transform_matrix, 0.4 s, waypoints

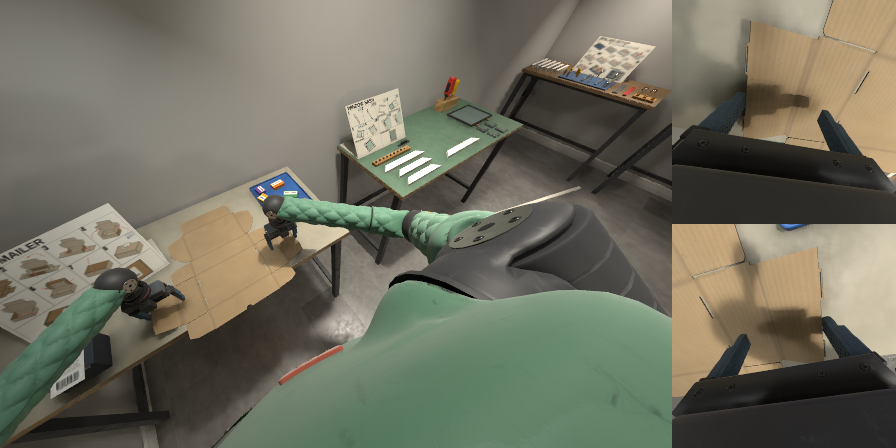R 680 -190 45, 0 4 -100, -1 -100 -4, 101. L 684 275 46, 0 -4 -100, -1 -100 4, 102. Base. Camera 122 -44 844, 49 -38 -79, -60 -80 0
right matrix: 1.000 -0.011 0.002 0.680 -0.011 -0.999 0.044 -0.190 0.001 -0.044 -0.999 0.045; gripper: 0.101
left matrix: 1.000 -0.011 -0.001 0.684 -0.011 -0.999 -0.038 0.275 -0.001 0.038 -0.999 0.046; gripper: 0.102
base: 0.000 0.000 0.000

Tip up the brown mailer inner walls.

right matrix: 1.000 -0.012 0.000 0.679 -0.012 -0.996 0.084 -0.198 -0.001 -0.084 -0.996 0.016; gripper: 0.100
left matrix: 1.000 -0.014 0.000 0.684 -0.014 -0.997 -0.082 0.280 0.001 0.082 -0.997 0.016; gripper: 0.100
